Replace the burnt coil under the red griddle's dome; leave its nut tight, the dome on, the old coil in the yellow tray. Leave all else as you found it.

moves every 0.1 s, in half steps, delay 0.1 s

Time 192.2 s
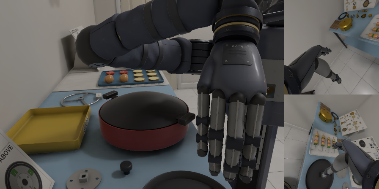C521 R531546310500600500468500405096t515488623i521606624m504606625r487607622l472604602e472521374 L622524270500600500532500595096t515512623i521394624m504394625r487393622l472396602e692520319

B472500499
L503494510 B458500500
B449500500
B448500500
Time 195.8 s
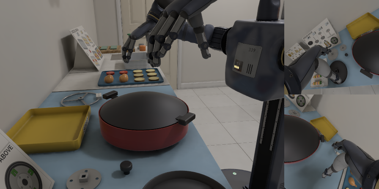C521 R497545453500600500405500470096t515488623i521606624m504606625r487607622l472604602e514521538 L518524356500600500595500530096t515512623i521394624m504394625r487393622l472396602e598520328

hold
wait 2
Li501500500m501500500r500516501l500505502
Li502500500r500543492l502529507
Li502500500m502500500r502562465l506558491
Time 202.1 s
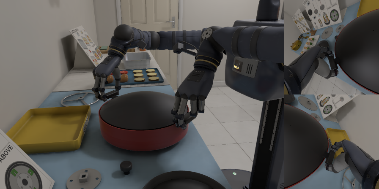C521 R467571429500600500435500424050t515514624i524579625m506579625r490540561l479539555e508539523 L527571379500600500565499576050t515487625i524422626m506422625r490460561l479461555e589520332

R504460502 L502462500r500500497l500500498e506476504
R504460502r500501497l500500498 L504462500e506478504
R502464500 L502466500r500499498l500499498
R500478500 L500480500
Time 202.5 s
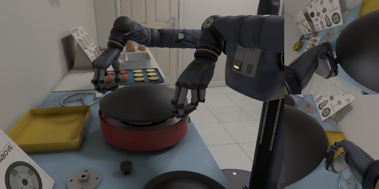C521 R468563430500600500435500424050t516514624i524579625m506579625r490541558l479539553e508535522 L527563379500600500565500576050t515487625i524422626m506421625r491460558l479461553e591517332

Rr500501498l500501499 L500490500
Lr499499499l500499499
hold
Rr499502499l500501499
Lr500499499l500499499
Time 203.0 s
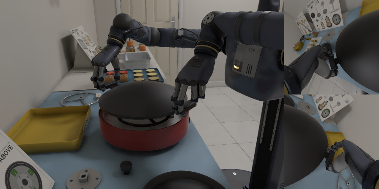C521 R468563429500600500435500424050t516514624i524579625m506579625r490543556l478541551e508535522 L527562379500600500565500576050t515487624i524422626m506421625r490458557l478459551e591516332

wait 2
L504498502
R502494502
hold
L502496500
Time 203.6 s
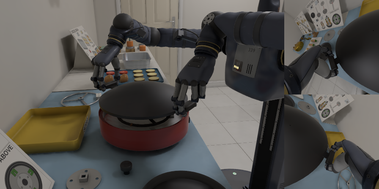C521 R468562430500600500436500424050t516514624i524579625m506579625r490543556l478541551e508535522 L527563379500600500565500576050t515487624i524421626m506421625r490458556l478458551e591516333

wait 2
R508496529500504500500 L505496522500502500500
R516496559500506500500 L507496545500504500500
R522496588500510500500 L508496569500508500500
R525496604500512500500 L507494583500510500500e453464541
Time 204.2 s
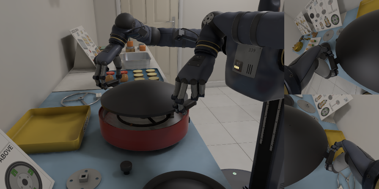C521 R470562437500600500433500425050t516514624i524579625m506579625r490543556l478541551e510535533 L528563385500600500567500574050t515487624i524421626m506421625r490458556l478458551e585515336

R527496610500512500500 L506496587500510500500e453450551
R529496610500510500500 L508496587500512500500e450460555
R529498610500510500500 L508496587500512500500e446474557
R529498608500512500500 L506496587500512500500e454464563
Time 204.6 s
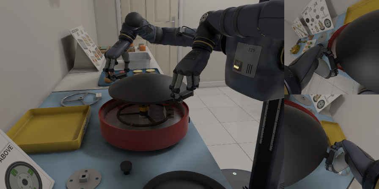C521 R475562461500600500427500431050t515514624i524579625m506579625r490543556l478541551e519536554 L529562404500600500573500568050t515487624i524421626m506421625r490458556l478458551e574506348

R529496608500512498500 L506496587500510500500e462454568
R531496610500512498500 L506496587500510500500e461464570
R531496610500512500500 L506496587502512500500e459480570
R529498606500512500500 L507498585502512498500e461488570
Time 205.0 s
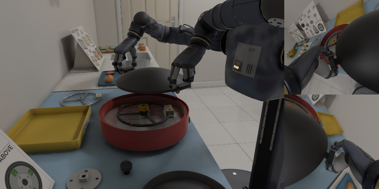C521 R482562484500600500421500438050t515514624i524579625m506579625r490543556l478541551e534537572 L530562423500600499579501562050t515486624i524421626m506421625r490458556l478458551e565499363

R528504596500510500500 L505506578500510498500
R524514586500508500500 L504514568500508500500
R518526563500508498500 L503526550502506500500
R511536541 L502536532502504500500
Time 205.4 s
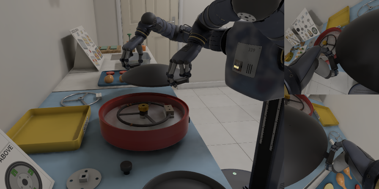C521 R487565504500600499417499444050t516514624i524579625m506579625r490543556l478541551e550538584 L531565440500600499583500556050t515487624i524421626m506421625r490458556l478458551e557499376

R507548520502502500500 L501550516
R505558510 L502558506
R502564504 L502564502
R502564502 L502564500
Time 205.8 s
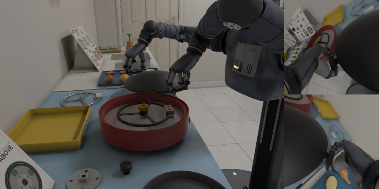C521 R488577508500600500416500445050t516514624i524579625m506579625r490543556l478541551e555539587 L531577443500600500584500555050t515487624i524421626m506421625r490458556l478458551e552506381

R502552500 L502556498
R502540500 L502542496
R502528500 L502530496500500500500e490526499
R502520500 L502520498
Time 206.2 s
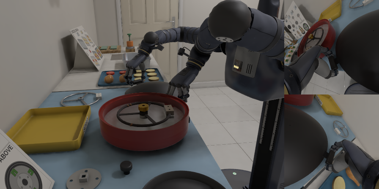C521 R488588508500600500416500445050t516514624i524579625m506579625r490543556l478541551e556540587 L531588443500600500584500555050t515487624i524422626m506421625r490458556l478458551e549512382

R500508500 L502510498
hold
hold
Rt501523496i499488499m500489498 L500500498500500500500t502477496i498512498m500512497r500499500
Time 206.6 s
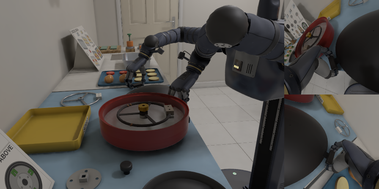C521 R488590508500600500416500445051t516514625i524580626m507580625r490543556l478541551e556540587 L531590443500600500584500554051t515487624i524421626m507421625r490457556l478458551e549514382

Rt500508500i500496500m500496500 L500498498t501492499i499504499m500504499
Rt500499500i500501500m500501500 Lt500501500i500499500m500499500r500501500
Rt500498500i500502500m500502500 Lt500502500i500498500m500498500r500501500
Rt500497500i500503500m500503500 L502498500t500502500i500497500m500497500
R502494500t500497500i500504500m500504500 L502494500t500503500i500496500m500496500
R502478500t500492500i500508500m500508500r500498504l500500503 L500476500t500507500i500492500m500491500r500500503l500501503
R500458500t499494500i500505500m500505500r500499504l500499503 L500454500500502500500t500506500m500494500r500501504
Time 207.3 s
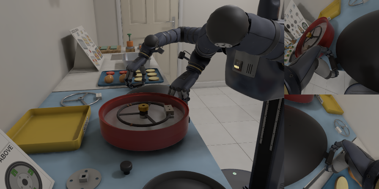C521 R488589508500600500416500445059t516510625i524584626m507584625r490543556l478541551e556540587 L531589443500600500584500555059t515491624i524417626m507417626r490458556l478458551e549512381

R500440500r500498507l501498506 L500434500500506500500t500503500m500496500r500501508l501502506
R500428498500498500500t499500500r500500504 L498422496500512500500i500499500l500501503
R501418492500494500500r500500503l500500503 L495414492500518500500t500499500
R499414486500492500500r500500502l500500502 L487416485500522500500r500500502l500500502
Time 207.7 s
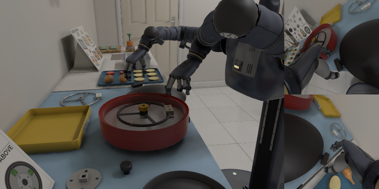C521 R488576508500600500417500444068t515505625i524588626m507588625r490541563l478539557e554539586 L531575443500600500587500549069t515496624i524412626m507412626r490460564l478460556e554505376

R494424468500490500500r500500502 L470438466500524500500e540480436
R490442445500490498500e438488464 L453464445500526500500e543502423
R485458421502492498500r500500501l501500501 L439486428500526500500r500500501l501500502e542522415
R484468407502492500500r500499501 L431498419502526500500e541534417
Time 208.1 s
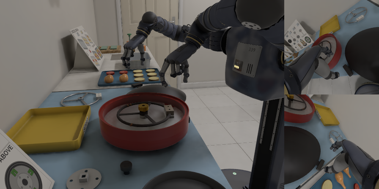C521 R487561500500600500421500439068t515505625i524588626m507588625r490541565l478539559e542536579 L523563434500600500595500532068t515495624i524412626m507412626r490460566l478460558e563504361

R484476405500492500500 L429500417502526500500
R486478413500492500500r500499501 L431500419500526500500
R488482433500494500500 L433500421500524500500
R491486453498496502500 L437500426500522502500
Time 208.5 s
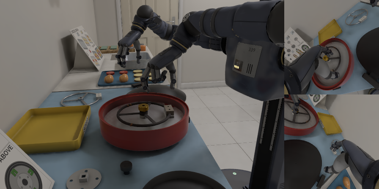C521 R483555480501600501425501434068t515505625i524588626m507588625r490540566l479539559e527534566 L508563416501600500599499513068t515495624i524412626m507412626r490460566l479461559e571513346

R496492476 L450500441500518502500
L465500458500514502500e515510485
R502500502500500500500 L481500479e509502493
hold
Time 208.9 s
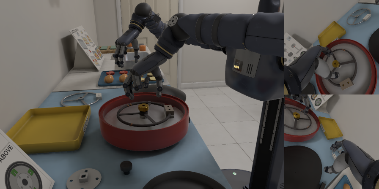C521 R482554475500600500426500433068t515505625i524588626m507588625r490540566l479539559e525534563 L498563405500600500600500501068t515495624i524412626m507412626r490460566l479461559e575516342

hold
hold
hold
hold
L500508502500516500500t500496500i500503500m500504500
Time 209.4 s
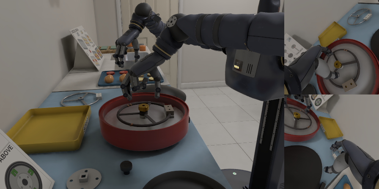C521 R483554476500600500426500433068t515505625i524588626m507588625r490540566l479539559e525533563 L498563404500600500600500501068t515495624i524412626m507412626r490460566l479461559e575516342

L500518500500530500500t500488500i500511500m500512500
L502524498500534500500i500511500m500512500
L502524498500534500500t500489500i500511500m500512500
L502522500500536500500t500492500i500505500m500506500
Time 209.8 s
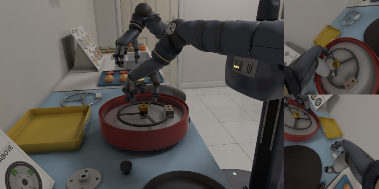C521 R483554476500600500426500433068t515505625i524588626m507588625r490540566l479539559e525534564 L498567405500600500597500477044t515483625i524423626m507424626r490460566l479461559e576521339

L500522500500536500500t500498500i500506500m500504500
L500524500500534500500t500497500
L500520500500530500500t500497499i500503499m500503499r500500499
L500512500502518500500t500488498i499506499m500506498r500500497l500500498
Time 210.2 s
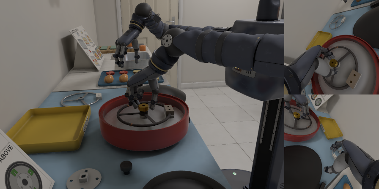C521 R483554476500600500426500433068t515505625i524588626m507588625r490540566l479539559e525534564 L498572405500600500588500453035t515478624i524429625m506429625r490460566l479461559e577526338

Lt500499500i500499500m499500500r499500500l500501500
Li500499501m500498501r500500501
Lt500505501l500500501
Lt500502500i500499500
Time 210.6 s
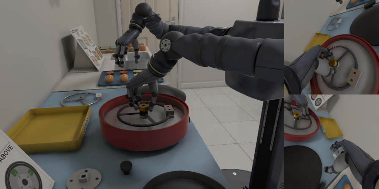C521 R483554476500600500426500433068t515505625i524588626m507588625r490540566l479539559e525534564 L498573405500600500587500451034t515478624i523429626m506429626r490460566l479461559e577527337

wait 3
L500500500500498500500t500496500i500505500m500505500
L500500500498494500500t500495500m500506500
L500500500498492500500i500505500m500506500e500490502
L502500500500488500500t500496500i500505500m500501499e502486502
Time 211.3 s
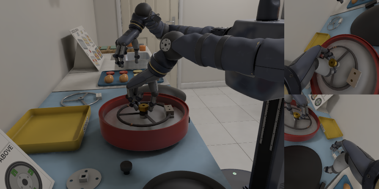C521 R483554476500600500426500433068t515505625i524588626m507588625r490540566l479539559e525534563 L498573405500600500588500453027t515474624i524433626m506433626r490460566l479461559e577526338

L502500500500478500500t500499500i500501500m500502499
L502500500500464500500t501487497i499507498m499509497r500500498l500500499
L502500500500438500500t503475491i498513495m499516494r500500497l501500497e481502513
L500500498500416500500t503472490i498514495m499517493
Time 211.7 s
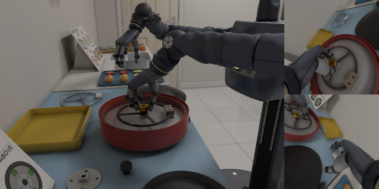C521 R483554476500600500426500433068t515505625i524588626m507588625r490540566l479539559e525534563 L498573405500600500597500474024t515472624i524434626m506433626r490460565l478461559e575525339

L500500498500402500500t503471488i498515495m499518492r500500497l501499497
L500500498498398500500t503469487i498516495m499518492r500500497
L500500498498398500500t502468486i497517494m499519491l500500498e444466566
L500498498500398500500m500519492r500500497l500500498e445464575
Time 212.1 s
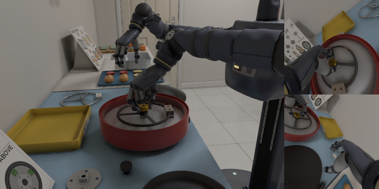C521 R483554476500600500426500433068t515505625i524588626m507588625r490540566l479539559e525534564 L498573405500600500590500544021t517471624i524435625m505434625r490460561l479460555e565520350

L502500498500396500500l500500498
L502500498498402500500r500499497l500499498e455468581
L502498498498436498500e476462559
L504498498
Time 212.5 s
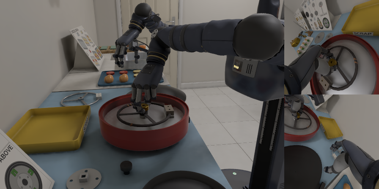C521 R482554476500600500426500433068t515505625i524588626m507588625r490540566l479539559e525534563 L497573405500600500538500592021t517471624i523435625m506434625r490459558l479459553e556514366

L504498496500496500500t501468486r499499498l500499498
hold
R502498498
Lt500473490i498513496m500514494r500499499
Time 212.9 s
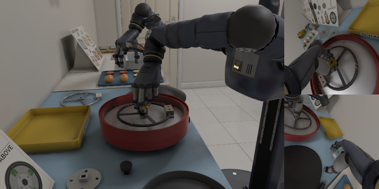C521 R482554476500600500426500433068t515505625i524588626m507588625r490540566l479539559e525534563 L497573405500600500533500594021t517471624i523435625m506434625r490458556l478458551e555513366

L502500494t500490497i499505499m500506498r500499500e504492498
L499502488t500501500i500499500m500499500r500500501l500500501e506488498
L497502486t500501500i500498500m500498500e506488498
L495504484t500501500i500496500m500496500e506488496
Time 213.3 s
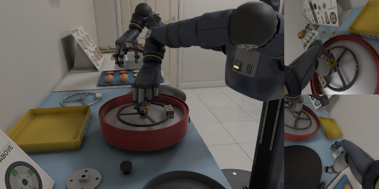C521 R483554476500600500426500433068t515505625i524588626m507588625r490540566l479539559e525534563 L497573404500600500533500594027t518477625i523435625m506434625r490458557l478458551e556511366

L481504487500514500500t499500499i500495500m500495500e504494494
L466504492500528500500t498499499m500496500r500500502l500500501e505500492
L465504488500536500500t499495499i500497500r500501504l501503503
L469502480500538500500t499492499l500501503
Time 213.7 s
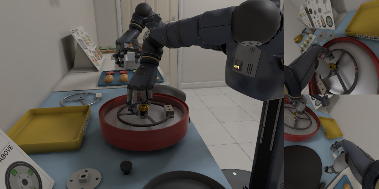C521 R483554476500600500426500433068t515505625i524588626m507588625r490540566l479539559e525534563 L492573402500600500548500588040t517485625i523430625m506429625r490459559l478459553e557511365

L480500473500538500500t498490499r500503504l501502505
L494500470500538500500t496489499r500502503e527514452
L510500473502538500500t493491499r500501503l501501504
L523502479502538500500t490496499
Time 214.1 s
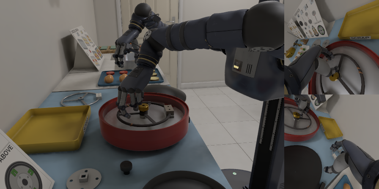C521 R482554476500600500426500433068t515505625i524588626m507588625r490540566l479539559e525534563 L489573397501600500569500572027t520471623i523429625m506429625r490461563l479461558e562513356

L530504496500540502500t490502500r500499502
L529502512500540502500t493506501
L522500528500540500500t497508502
L512500535500538500500t502506501r500500501
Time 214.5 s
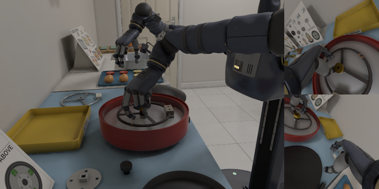C521 R483554475500600500426500433068t515505625i524588626m507588625r490540566l479539559e525534563 L495573398500600500586500550030t509473624i523429625m506429625r490460565l479461559e568514349

L502500538500536500500t505505501e502500498
L491500540502536500500t508503501e498500502
L478498537502536500500t509500501
L468498528500536500500t510496500
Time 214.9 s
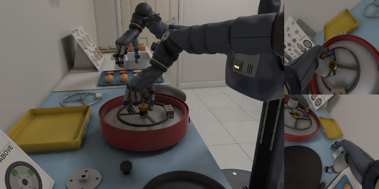C521 R483554475500600500426500433068t515505625i524588626m507588625r490540566l479539559e525534563 L494573406500600500597500525041t511485625i523429625m506429625r490460566l479461559e568515349

L463500512500536502500t508492499
L466500496502536502500t504490499
L475500482502536500500t500491499
L486500475500536500500t496495499
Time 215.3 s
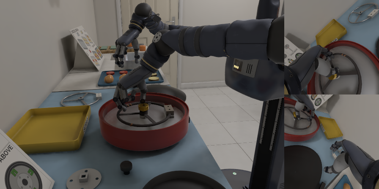C521 R483554476500600500426500433068t515505625i524588626m507588625r490540566l479539559e525534563 L487573408500600500600500498033t524477624i523429625m506429625r490460566l479461559e567518348

L500502472500534502500e524512473
L514504471500536500500t490502500
L528504478500536500500t489507501
R502498496 L537506488502536500500t489514503
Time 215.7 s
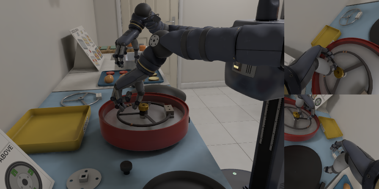C521 R482554476500600500426500433068t515505625i524588626m507588625r490540566l479539559e525534563 L488573403500600500596500473020t516463621i523429625m506429625r490460566l479461559e572521343

L542506509502538500500t494518503
L536504524500538500500t499517503
L524502536500536500500t503511502
L511500541500536498500t506505501
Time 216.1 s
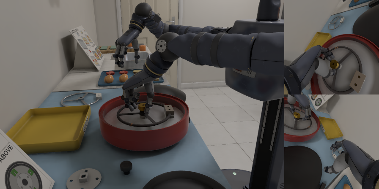C521 R483554475500600500426500433068t515505625i524588626m507588625r490540566l479539559e525534563 L496574407500600500585500448040t509484625i523429625m506429625r490460566l479461559e575524340

R500500502 L498498538500536500500t505500500e477506517
R500500502 L488500533502536500500t506494500
L480500523502534500500t505490500
L473500510500534500500t501486499
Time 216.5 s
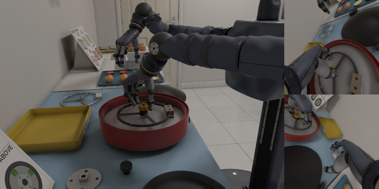C521 R483554476500600500426500433068t515505625i524588626m507588625r490540566l479539559e525533563 L495573414500600500568500427046t519490625i523429625m506429625r490460566l479461559e570527343

L472500494500536500500t497485499
R498502498 L475500478500536500500t492487499
L486504467500536500500t490495499
L500506462500536500500t488502500
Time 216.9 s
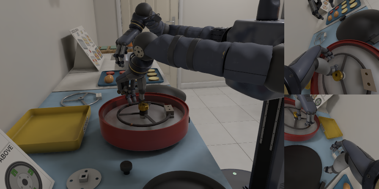C521 R483554476500600500425500433068t515505625i524588626m507588625r490540566l479539559e526533564 L490573413500600500546500411023t519466623i523429625m506429625r490460566l479461559e565532347

L518506465500536500500t491508501
R500498496 L534506470500536500500t495513502e511508489
R502498498 L541504485500536500500t500514502
L544502501500536498500t505512502
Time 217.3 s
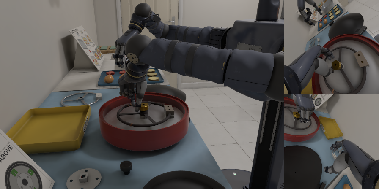C521 R482554475500600500426500433068t515505625i524588626m507588625r490540566l479539559e525534563 L495573407499600500521500402032t505476623i523429625m506429625r490460566l479461559e566534345

L541500517500536498500t509507502
L532500526500536498500t512500501
L520500531500536498500t511494501
L506500532500534498500t507490500
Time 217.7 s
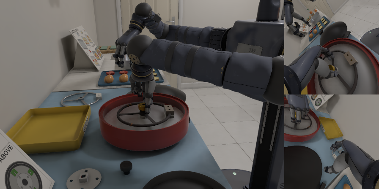C521 R483554475500600500426500433068t515505625i524588626m507588625r490540566l479539559e525534563 L502574411500600500494500400045t517489625i523429625m506429625r490460566l479461559e564536348

R500500504 L492500530500536500500t502488499
L481500519498536500500t497488499e463494548
L474500504498536500500t493491499e461490552
R496502500 L471504488498536500500t491498500e467488548
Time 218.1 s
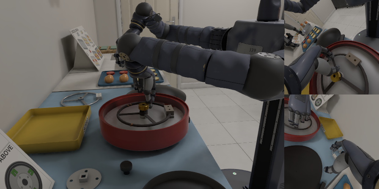C521 R483553476500600500426500433068t515505625i524588626m507588625r490540566l479539559e526533564 L500573416500600500468500405026t525470623i523429625m506429625r490460566l479461559e556535357

L478506472500536500500t489504500e473490538
L489506459500536498500t489510501
L503506454500536498500t492514502
R500500496 L515504457498534500500t498514502
